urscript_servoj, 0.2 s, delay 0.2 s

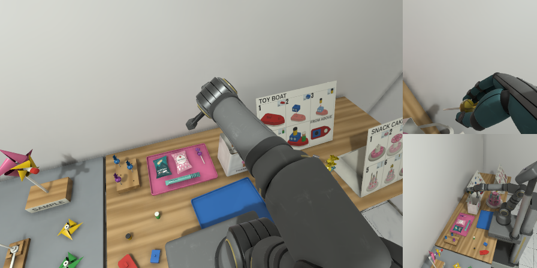R joints 5 -28 5 129 -36 30 19, 427 -54 397, 23 -40 -89, 97 -1 25, 17, tips 13 25 105, 18 55 105, 3 54 105. Torso joints 562. Base. Camera 13 133 772, 63 -22 -75, -33 -94 0
servoj([0.0848, -0.4813, 0.0912, 2.2511, -0.6217, 0.5291, 0.3382])
rq_move(202)
set_thumb([0.013, 0.025, 0.105])
set_index([0.018, 0.055, 0.105])
set_middle([0.003, 0.054, 0.105])
set_torso([0.562])
set_base([0.000, 0.000, 0.0000])

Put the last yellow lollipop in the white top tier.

servoj([0.2093, -0.5275, -0.0880, 2.2694, -0.6174, 0.6057, 0.2866])
rq_move(213)
set_thumb([0.013, 0.027, 0.104])
set_index([0.017, 0.054, 0.105])
